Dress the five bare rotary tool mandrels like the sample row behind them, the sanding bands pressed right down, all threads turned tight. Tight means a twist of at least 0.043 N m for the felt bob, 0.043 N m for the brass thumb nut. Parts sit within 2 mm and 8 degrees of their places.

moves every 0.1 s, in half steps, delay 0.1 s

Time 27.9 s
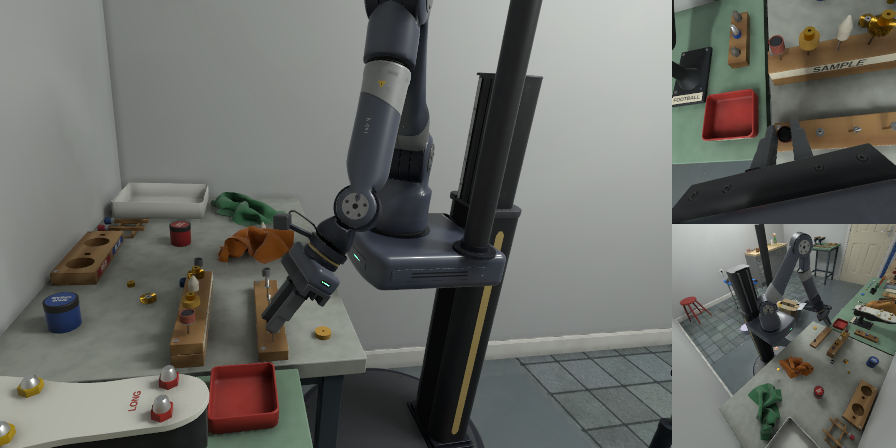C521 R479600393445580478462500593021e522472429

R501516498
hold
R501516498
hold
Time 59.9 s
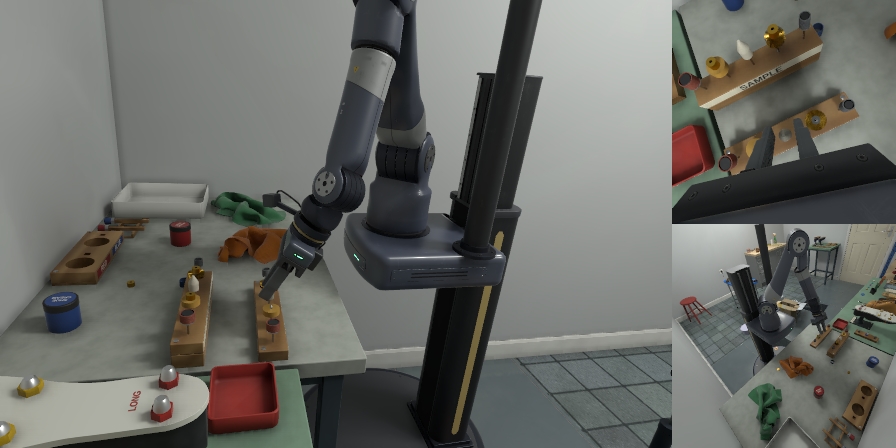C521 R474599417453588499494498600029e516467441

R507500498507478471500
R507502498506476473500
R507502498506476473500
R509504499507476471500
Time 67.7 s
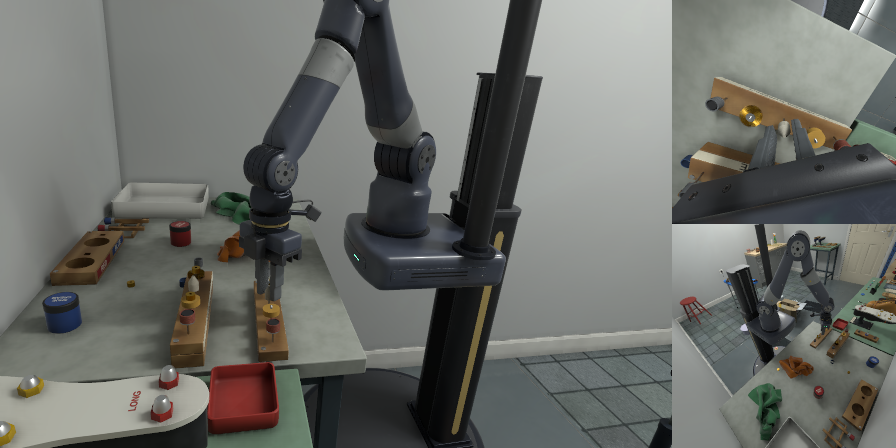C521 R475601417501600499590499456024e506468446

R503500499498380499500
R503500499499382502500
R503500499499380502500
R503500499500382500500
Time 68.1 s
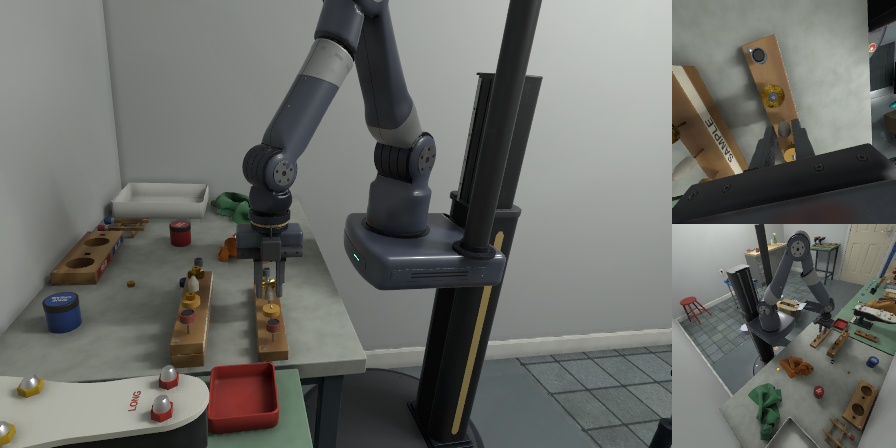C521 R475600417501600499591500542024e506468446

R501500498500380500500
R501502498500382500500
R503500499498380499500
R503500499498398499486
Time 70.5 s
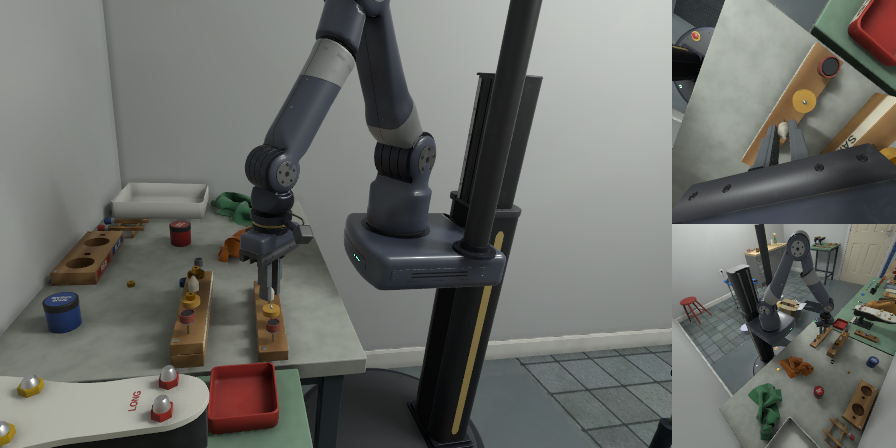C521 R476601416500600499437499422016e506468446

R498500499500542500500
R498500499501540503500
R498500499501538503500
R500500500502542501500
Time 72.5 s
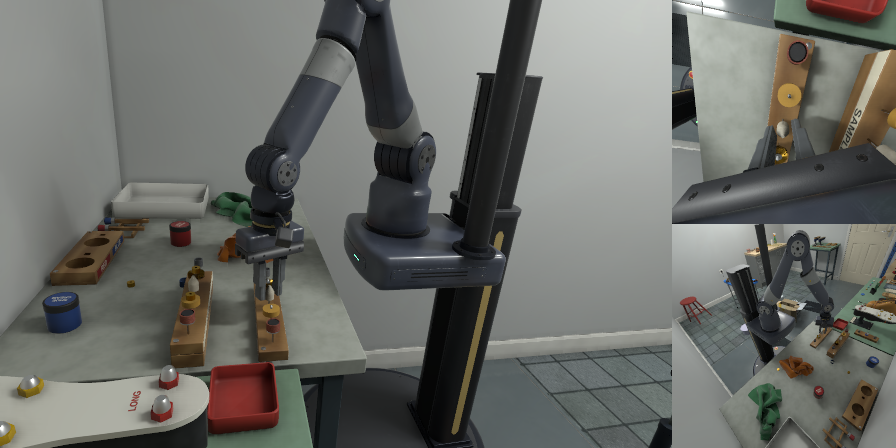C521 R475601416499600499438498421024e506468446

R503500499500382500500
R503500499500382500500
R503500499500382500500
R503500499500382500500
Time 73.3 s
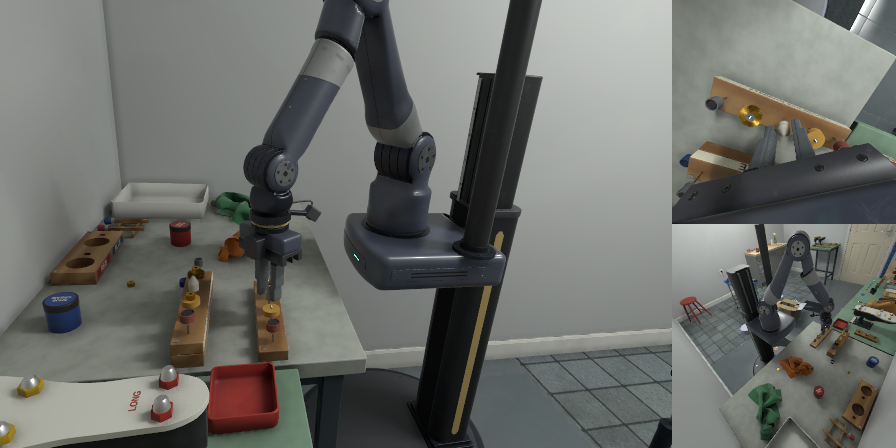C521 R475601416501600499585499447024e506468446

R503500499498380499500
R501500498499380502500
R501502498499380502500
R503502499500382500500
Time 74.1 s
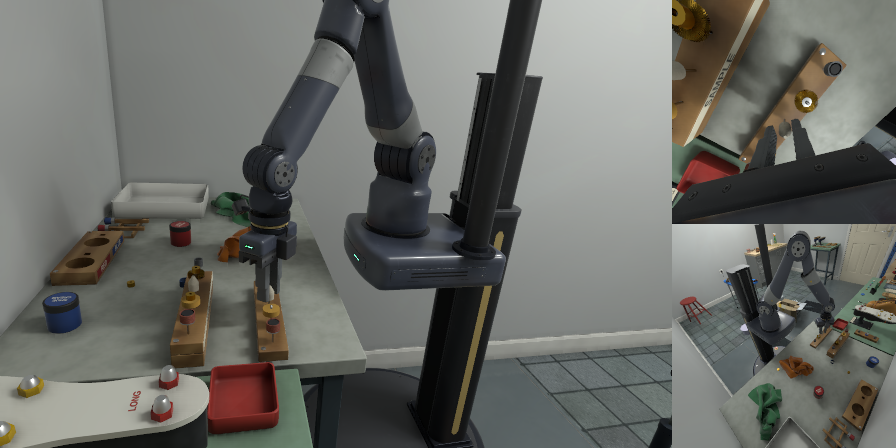C521 R475601416500600500522500597024e506469446

R502500501500482500500
R503500499500570500500
R503500499500612500500
R503500499500618500500
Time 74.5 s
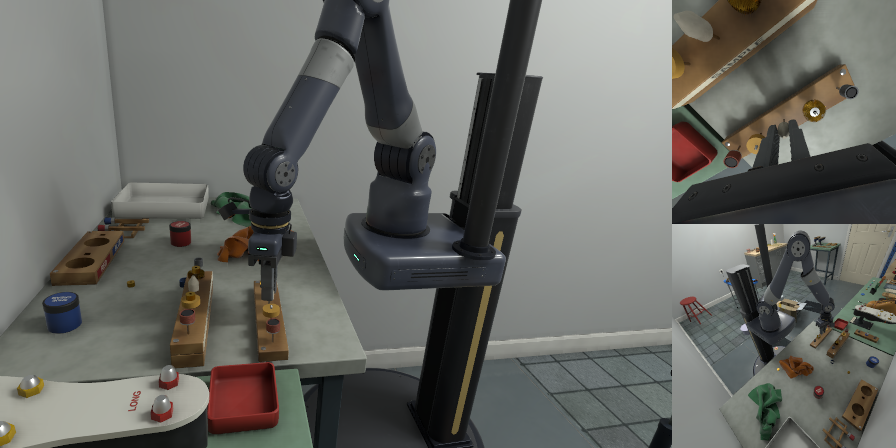C521 R475601417501600500528500596016e506469446

R503500497500618500500
R501500496502618501500
R501500496500616500500
R501500496500618500500
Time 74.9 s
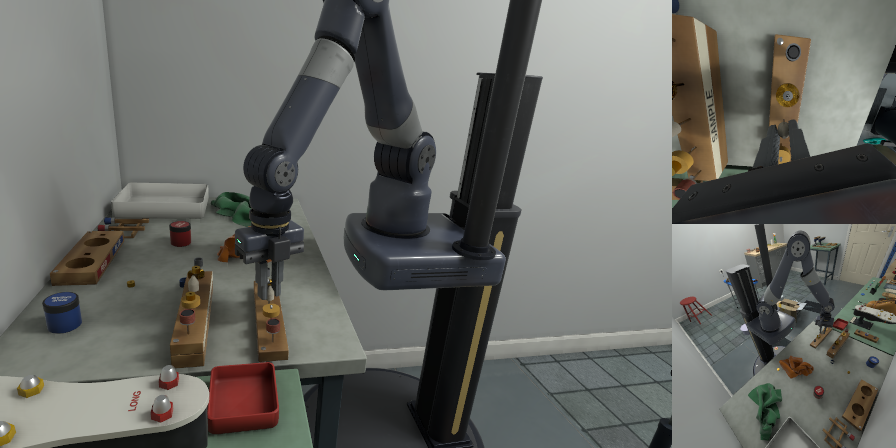C521 R475601417501600500592500538016e506469446

R501500496500618500500
R501500496500618500500
R499500496500618500500
R499500496500612500500
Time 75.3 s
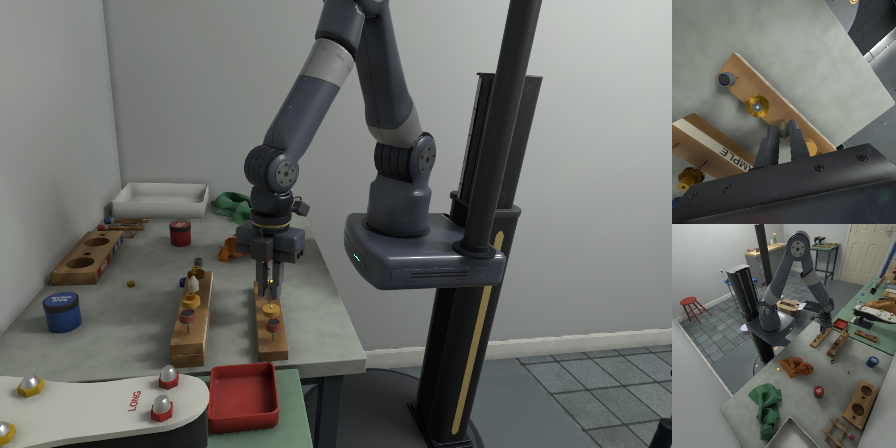C521 R476601417501600499587499452016e506468446

R499500496500586500500
R499500496500556500500
R499500496499542502500
R499500497499538502500
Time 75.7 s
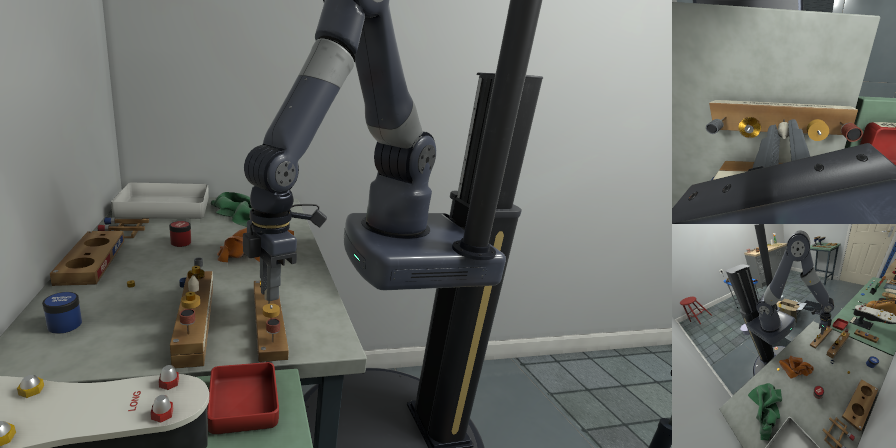C521 R476601417501600499547499411016e506468446

R499500497499538502500
R499500497499544502500
R499500497499572502500
R499500497502602501500
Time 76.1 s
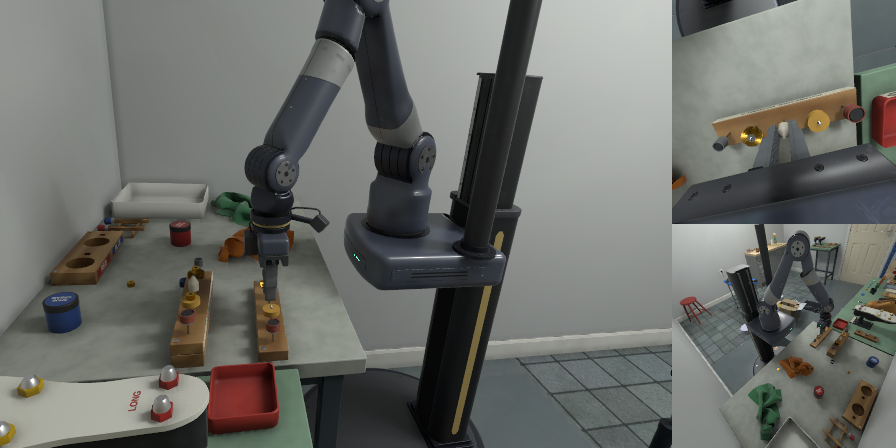C521 R476601417500600498514498401016e506468446

R499500497502616501500
R499500497501618503500
R499500497501618503500
R498500499502618501500
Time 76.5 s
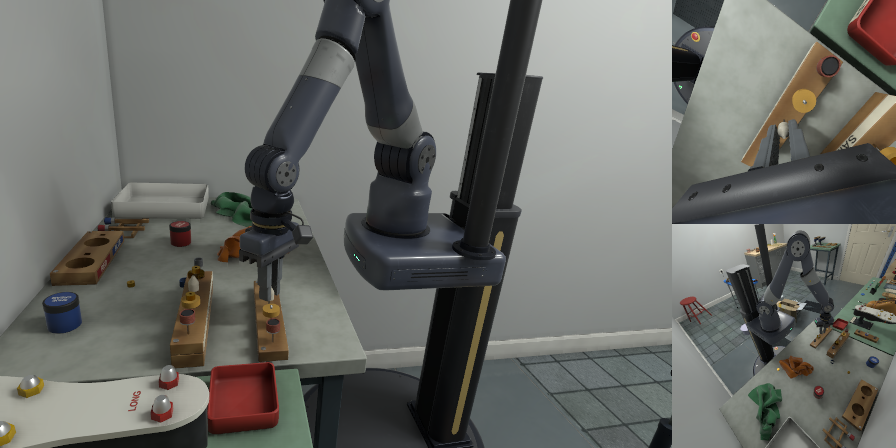C521 R476601416500600499434499425016e506468446

R498500499502620501500
R498500499502618501500
R500500500502618501500
R500498500502610501500
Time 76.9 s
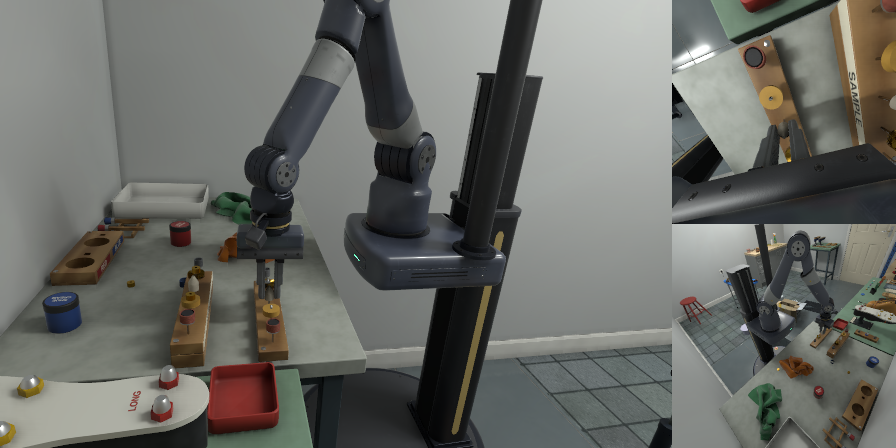C521 R476601416500600499400500506016e506469446

R500498500502568501500
hold
hold
hold
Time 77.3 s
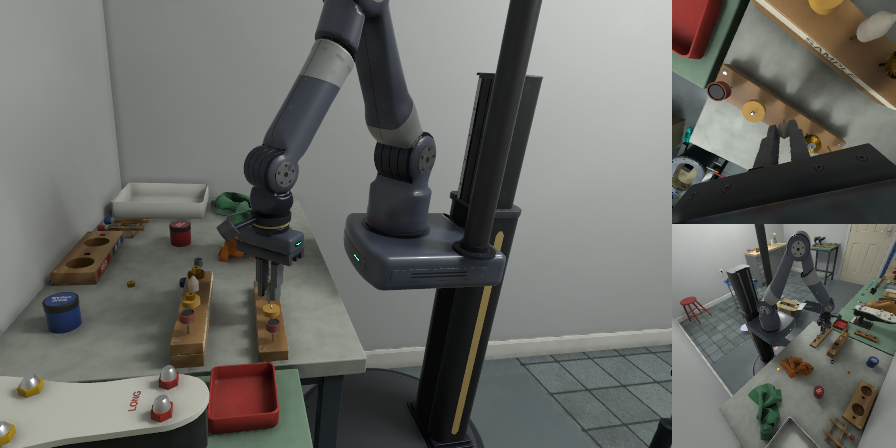C521 R475601416500600500411500546016e506469446

R503500499500500500500
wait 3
R500500500499450502510
R500500500499402502508
R503500499500388500500
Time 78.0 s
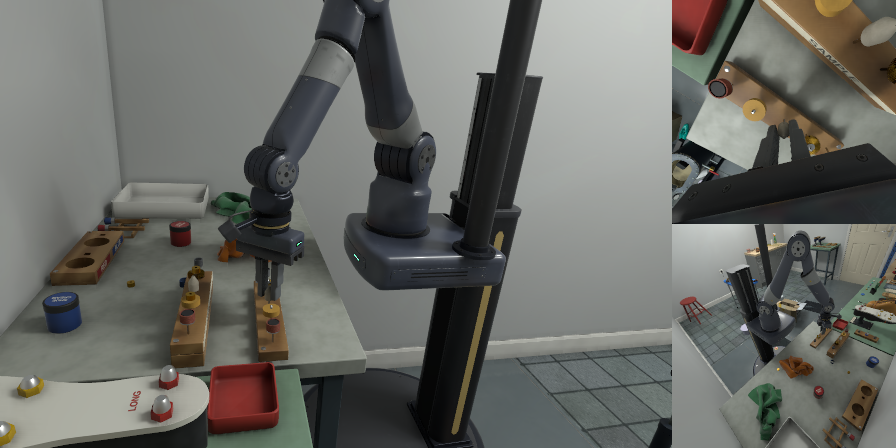C521 R475601417499600499403500522025e506468446

R503500499500386500500
R503500499500386500500
R503500499500386500500
R503500499500386500500
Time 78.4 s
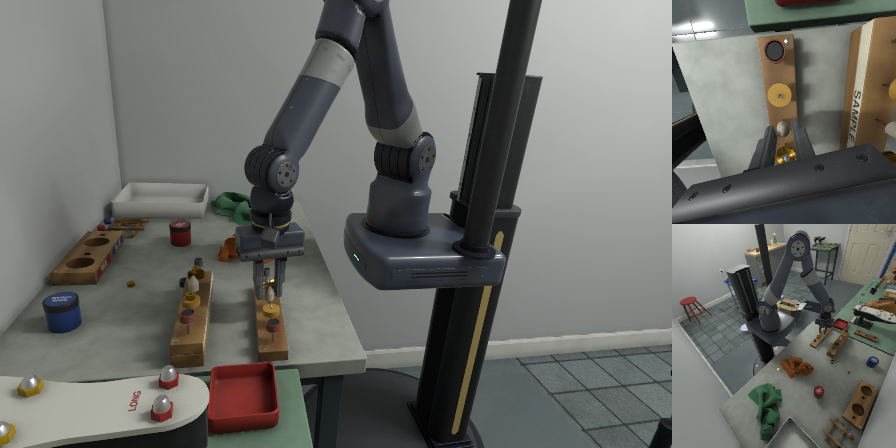C521 R475601417500600499419499441024e506468446

R503500499498384499500
R503502499498386499500
R503502499499386502500
R503500499499384502500
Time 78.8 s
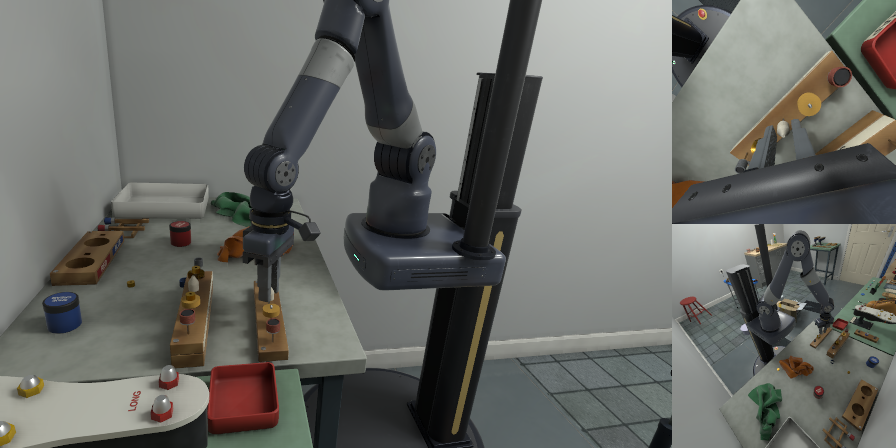C521 R475601417500600498492499400024e506468446

R503500499500384500500
R503500499500386500500
R503500499500386500500
R503500499500384500500
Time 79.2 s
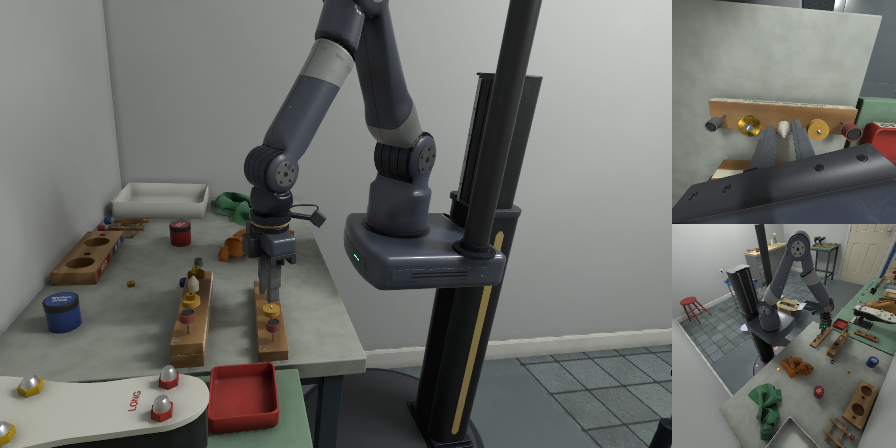C521 R475601416500600499563499423024e506469446

R503500499500386500500
R503500499500388500500
R501500498497386501500
R501500498497384501500
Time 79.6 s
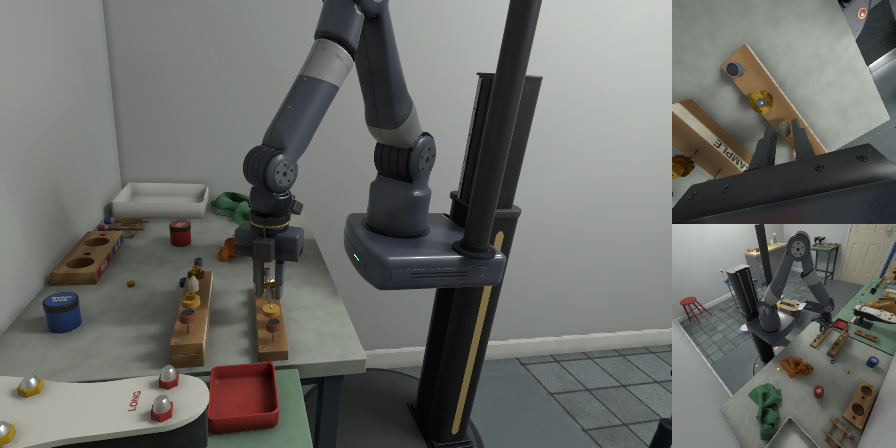C521 R475601417501600499600499509024e506469446

R503500499500400500486
R503500499502482501500
R503502499502568501500
R501500496500608500500
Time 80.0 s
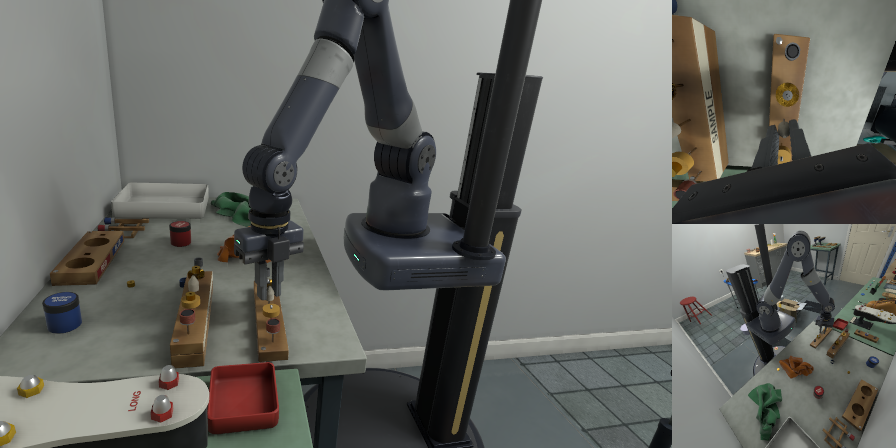C521 R475601417501600500589499545016e506469446

R501500496500616500500
R501500496500618500494
R501500496502616501500
R501500498502618501500
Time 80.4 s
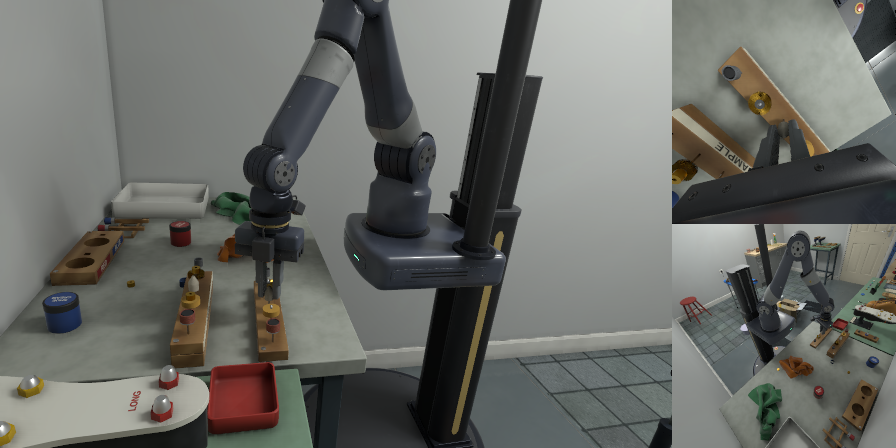C521 R476601417501600499592499461016e506469446

R501500498500616500500
R499500497499616502500
R499500497501618503500
R499500497502618501500
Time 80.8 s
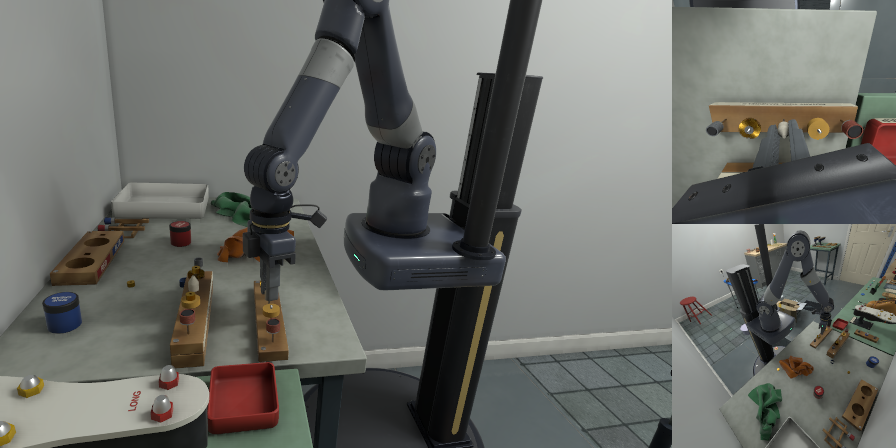C521 R476601417500600499530499405016e506468446

R499500497500618500500
R499500497501618503500
R499500497501618503500
R499500497500616500500
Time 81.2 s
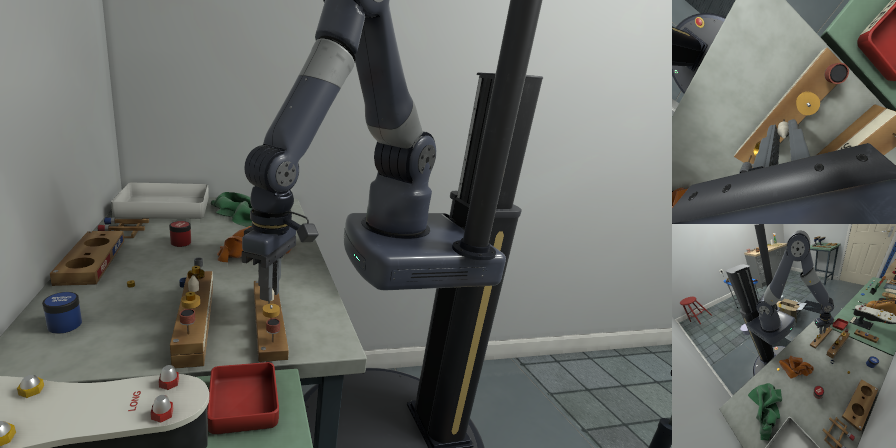C521 R476601417500600499445499416016e506468446

R501500498500610500500
R501500498502572501500
hold
R501500496499506502500
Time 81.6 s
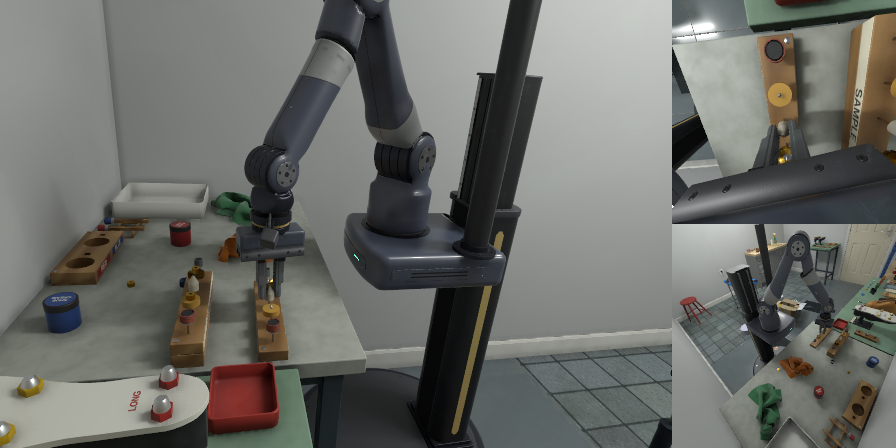C521 R475601417500600500407500464016e506469446

hold
hold
R501500496499500502510
R501500496499500502508
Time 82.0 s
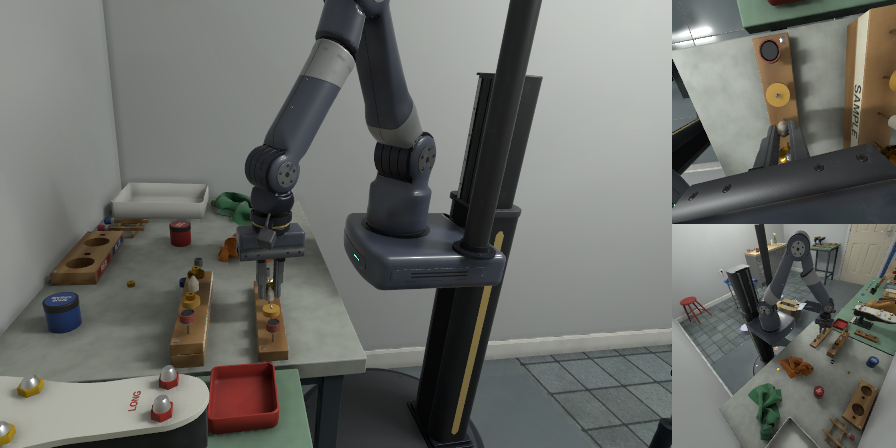C521 R475601417500600500406500465016e506469446

R501500498
hold
hold
hold
R503492499500488500500
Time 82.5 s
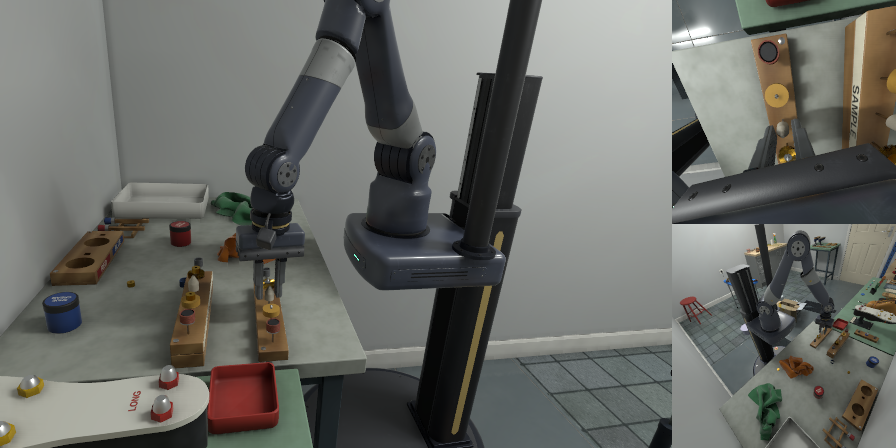C521 R475601417499600500406499465024e506468446

R503480499500472500500
R501466503500452500500
R501458511499436502500
R499460535501432504500
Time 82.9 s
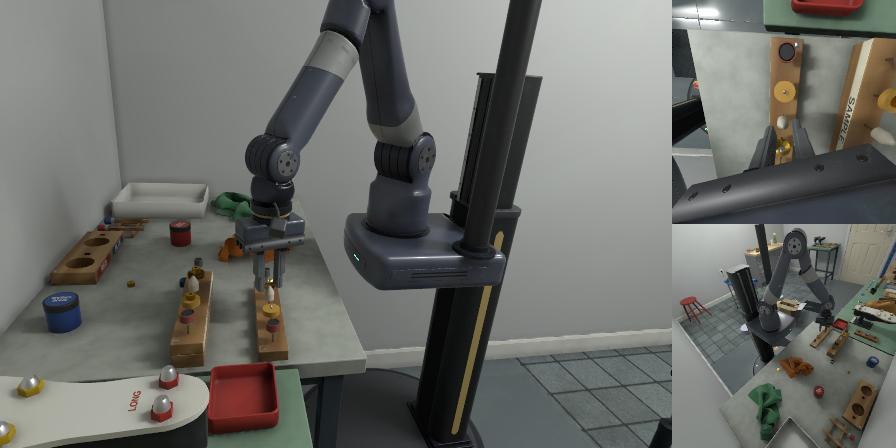C521 R475594418498600499423498436024e510465450

R499468563504434508507
R497478579507440513500
R493486584510444516500
R493492590514446515500
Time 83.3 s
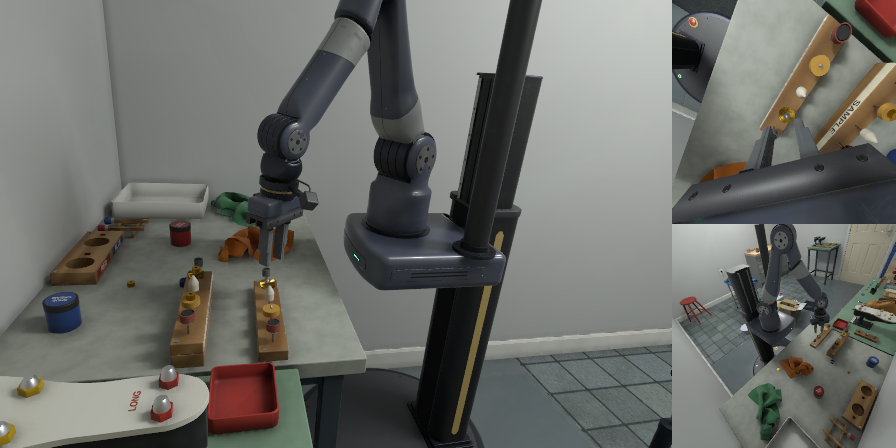C521 R474589432491600500456497410031e515460459

R494496594519446514500
R496498595520446510500
R496500595524446505500
R495500597527444500500
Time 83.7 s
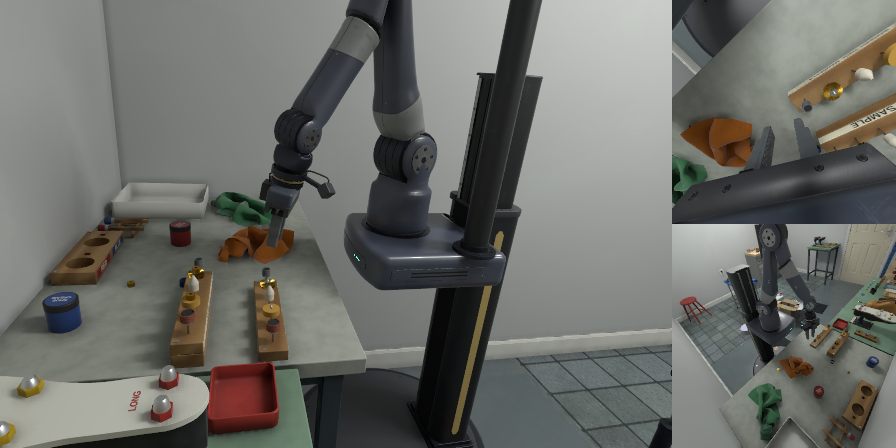C521 R472588455480598509501509400031e519456469

R496498593528444498500
R497498591531444495500
R498500587532446491500
R498500587531448487500
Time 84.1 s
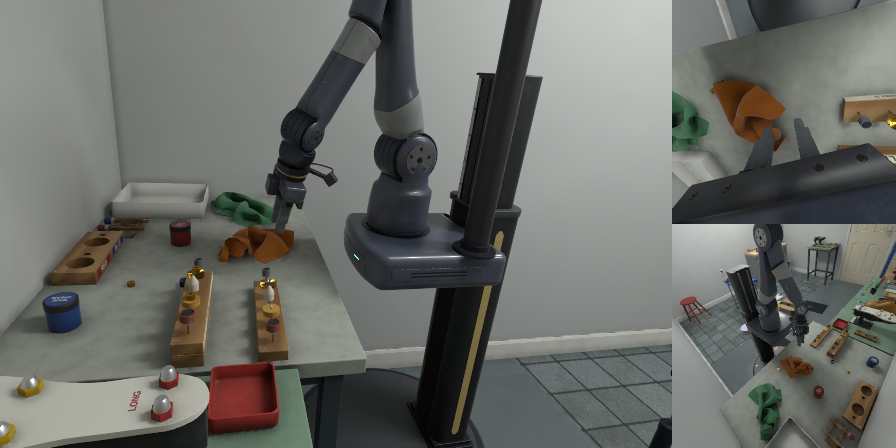C521 R471588473478596520537527411031e520456474

R499498585531450482500
R500500582532450478500
R499504577534450477500
R499506565533450475500
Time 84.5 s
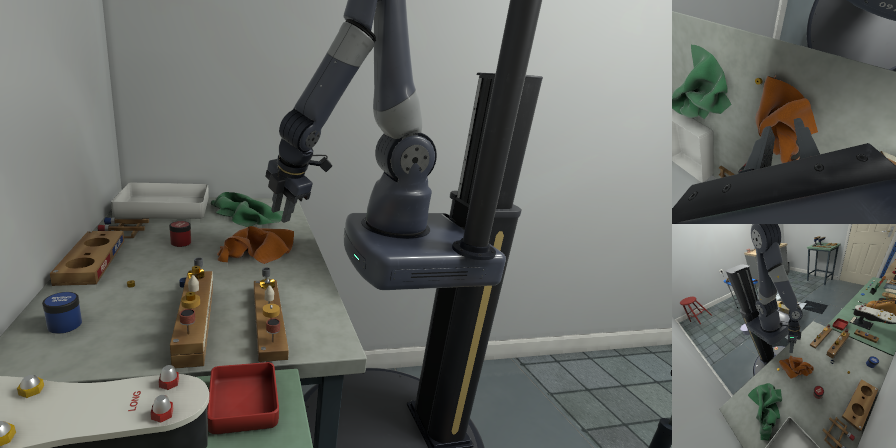C521 R471588494482592535575536445031e515456478

R499506556530448472500
R499508552525446468500
R500512552519446464500
R501520551516450463500
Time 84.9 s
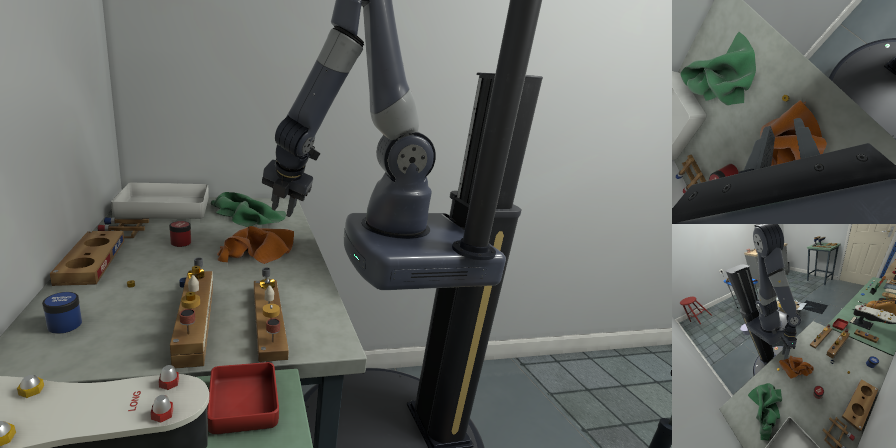C521 R470590506487588545597521487031e508459481

R502526547514454467500
R501530538512466474500
R501532530510478482500
R500528519507492492500
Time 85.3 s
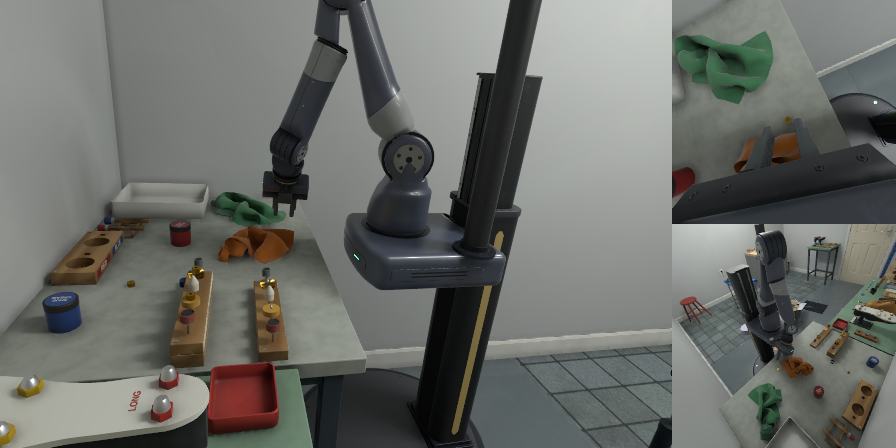C521 R470597515492586550599500514031e497464484

R501520509504500499500
R502510501502502501500
R503504499
hold
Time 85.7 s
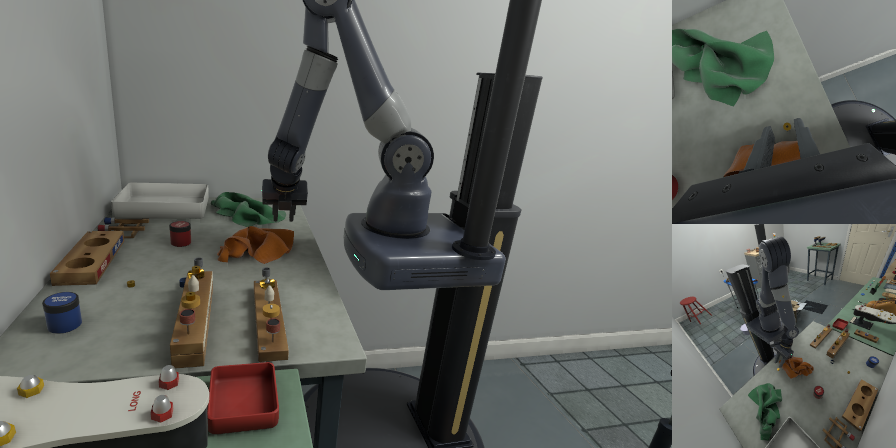C521 R470600517493585552599499514031e493467485

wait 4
R501508503
R502520507502500501500
R501532511
R501538511501500503500
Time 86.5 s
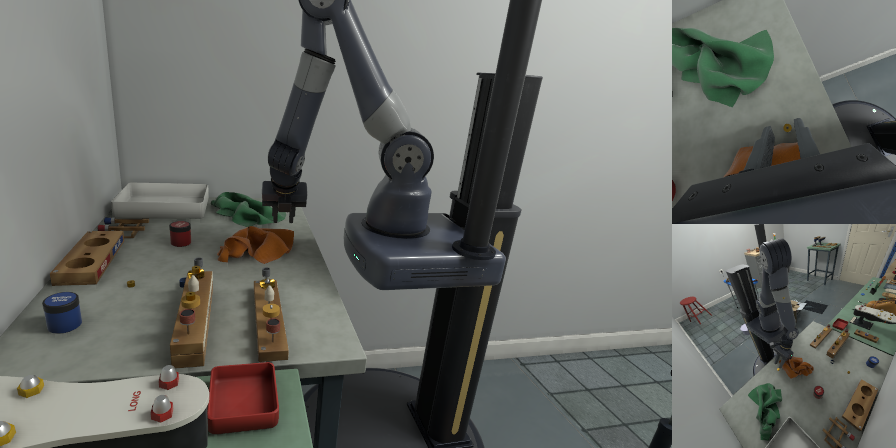C521 R470603518493585552599499514031e488470486

R501534509
R503528505
R501524503
R502520501
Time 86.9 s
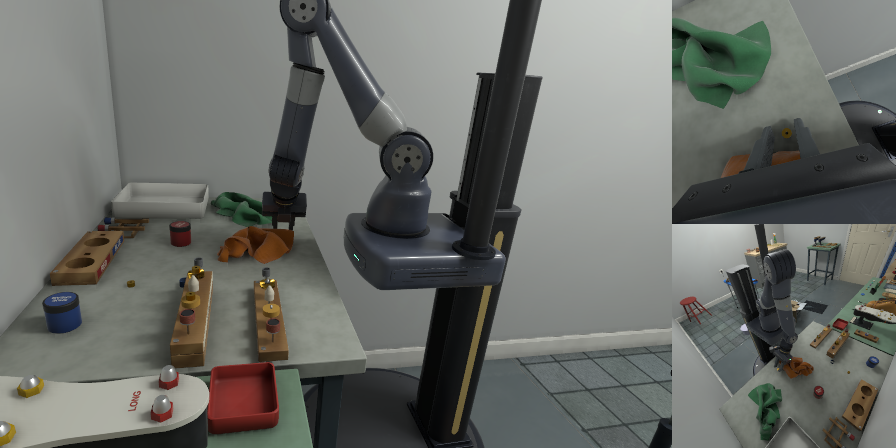C521 R470610520493585553599500514031e481476488

R502510501
hold
R503500499
hold
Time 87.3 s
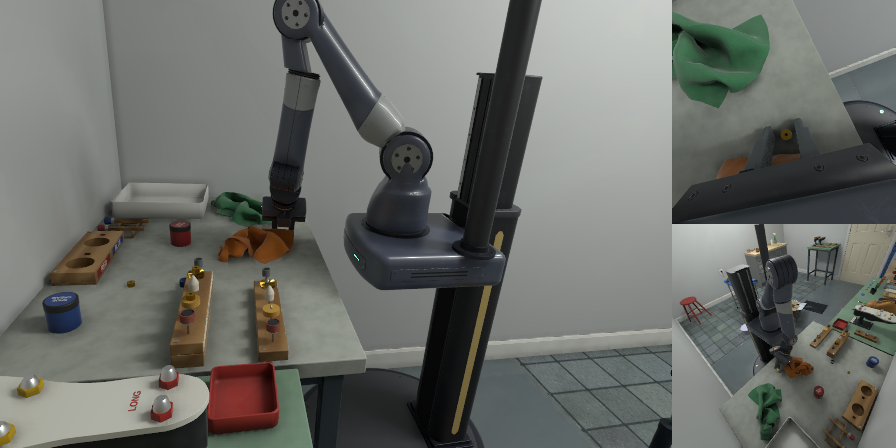C521 R470612520493585553599500514031e479478488

R503500499500500500478
hold
hold
hold
hold
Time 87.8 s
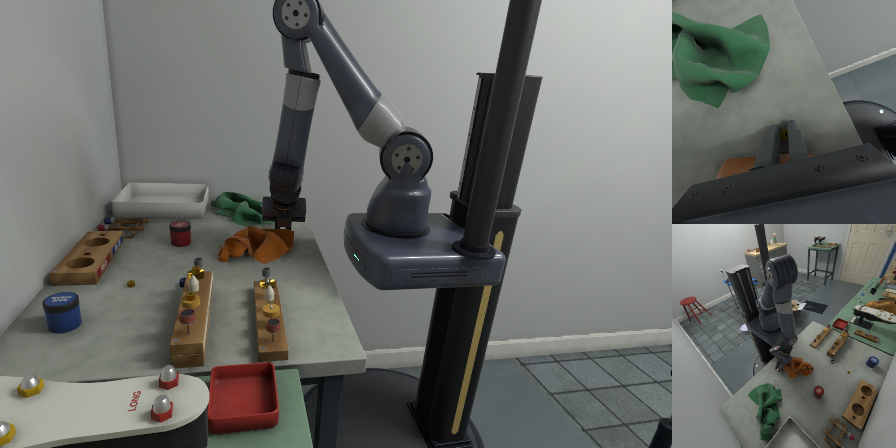C521 R470612520493585553599500514013e479477488

hold
R503498499
R503486499
R503470499
R502448494500496500500
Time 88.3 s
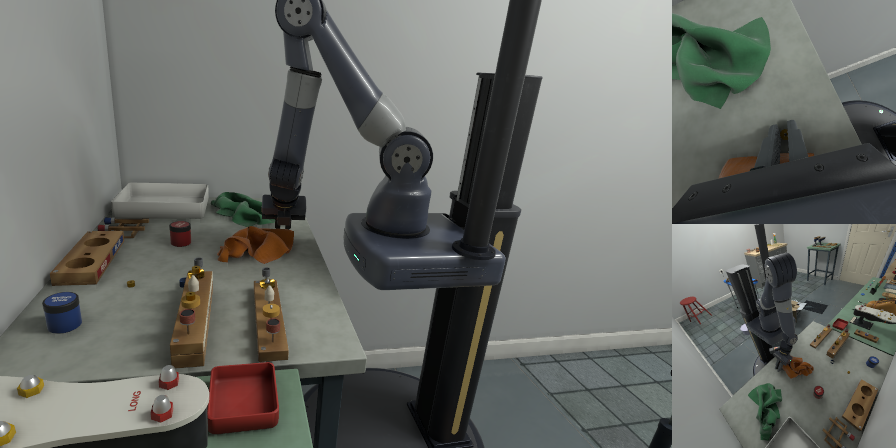C521 R470608520493585553599500514013e483474488

R501430484500492500500
R497422457502480501500
R490422426502468501500
R484440397500456500500
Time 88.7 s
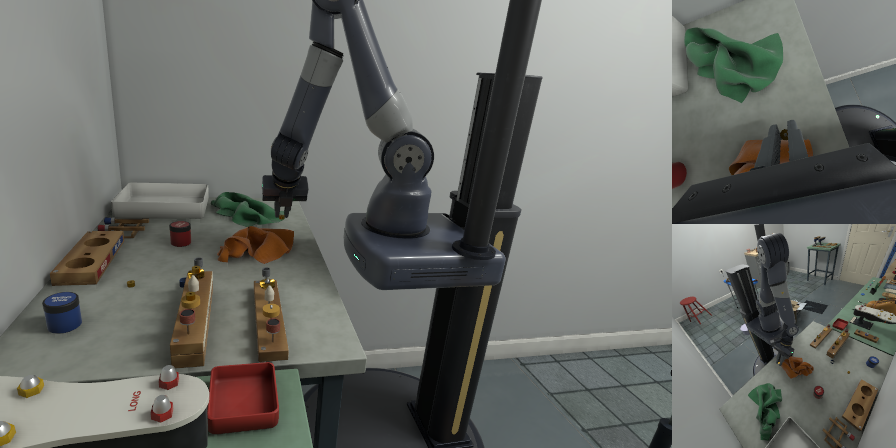C521 R468592511484584552596500528013e502461481

R482466381498448499500
R481484371498444499500
R483494365500442500500
R490500363500444500500
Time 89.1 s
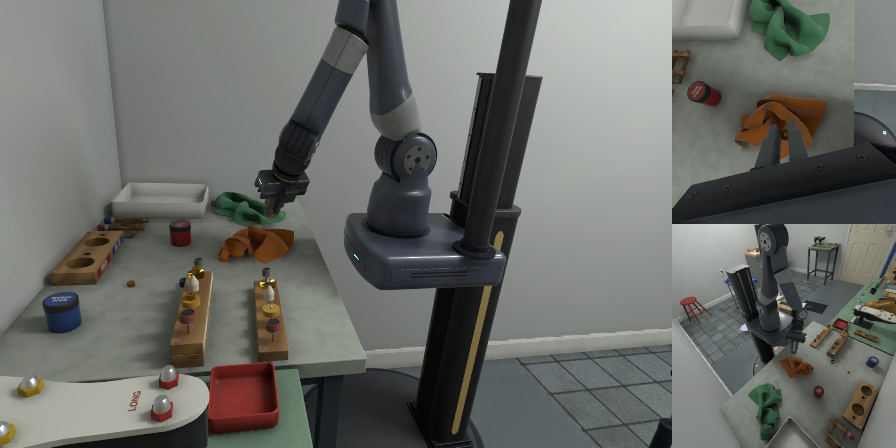C521 R464587484466584541577500564013e513458470

R498502363498446499500
R507504362498446499500
R514504366498446499500
R525502365498446499500
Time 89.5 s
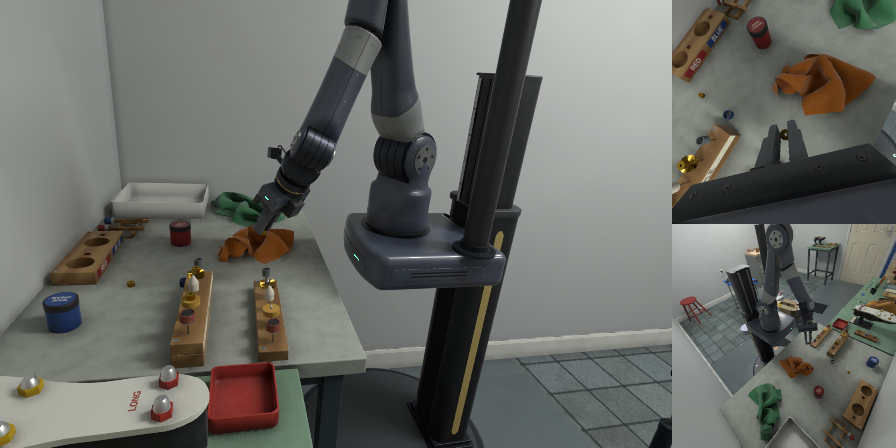C521 R465587454452584524545500589013e517459460

R536502369500448500500
R547504370500448500500
R551504376498450499500
R550506388498456499500
